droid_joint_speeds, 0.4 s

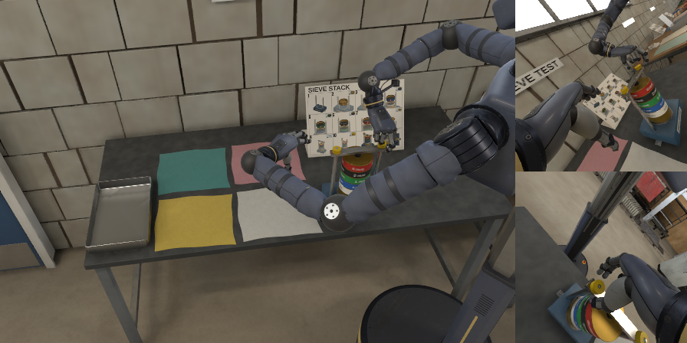R joints 80 26 -106 90 119 -76 -104, 400 -71 290, -1 0 -100, -93 36 1, 46, tips 15 16 125, 24 77 125, 7 77 125, -10 41 66, -22 39 60. L joints 38 36 -29 62 117 -84 -89, 553 206 328, 2 -57 -82, -3 82 -57, 96, tips 15 12 123, 21 -106 124, 4 -106 125, -13 -107 122, -28 -104 102. Torso joints 912. Base. Camera -143 1088 1324, 51 -51 -69, -73 -69 -3

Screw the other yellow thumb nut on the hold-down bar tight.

[0.03, -0.14, -0.04, -0.09, -0.03, -0.21, -0.32, 0.52, 0.000, 0.000, 0.000, 0.000, 0.000, 0.000, 0.000, 0.000, 0.000, 0.000, 0.000, 0.000, 0.000, 0.000, 0.000, 0.00, 0.00, 0.00, 0.00, 0.00, 0.00, 0.00, 0.00, 0.000, 0.000, 0.000, 0.000, 0.000, 0.000, 0.000, 0.000, 0.000, 0.000, 0.000, 0.000, 0.000, 0.000, 0.000, 0.001, 0.000, 0.000, 0.000]
